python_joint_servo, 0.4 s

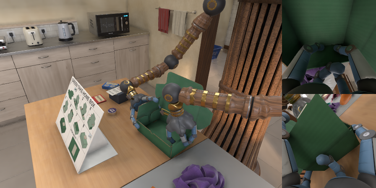R joints 62 29 -75 77 99 -83 88, 616 -110 851, -6 94 -33, 2 -33 -94, 98, tips 0 -141 158, 99 -3 179, 0 -23 116, -92 0 178. L joints 33 60 -97 93 66 -101 113, 583 121 846, -23 18 -96, -64 -77 0, 0, tips 0 36 184, 38 2 184, -1 28 107, 2 -11 165. Torso joints 421. Base. Camera 1096 554 1487, -46 -74 -50, -85 53 -1
right.servo_j([1.076, 0.507, -1.312, 1.347, 1.729, -1.449, 1.535])
right.gripper.move(0.098)
right.move_thumb(0.000, -0.141, 0.158)
right.move_index(0.099, -0.003, 0.179)
right.move_middle(0.000, -0.023, 0.116)
right.move_ring(-0.092, 0.000, 0.178)
left.servo_j([0.582, 1.044, -1.688, 1.617, 1.157, -1.764, 1.977])
left.gripper.move(0.000)
left.move_thumb(0.000, 0.036, 0.184)
left.move_index(0.038, 0.002, 0.184)
left.move_middle(-0.001, 0.028, 0.107)
left.move_ring(0.002, -0.011, 0.165)
torso.move(0.421)
base.move(0.000, 0.000, 0.000)

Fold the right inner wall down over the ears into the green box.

right.servo_j([1.065, 0.514, -1.308, 1.341, 1.734, -1.451, 1.532])
right.move_index(0.085, -0.006, 0.182)
right.move_ring(-0.083, 0.001, 0.179)
left.servo_j([0.573, 1.031, -1.703, 1.588, 1.132, -1.753, 1.961])
left.move_thumb(0.000, 0.022, 0.179)
left.move_index(0.034, -0.003, 0.183)
left.move_middle(0.004, 0.025, 0.116)
left.move_ring(0.016, 0.000, 0.154)
torso.move(0.419)
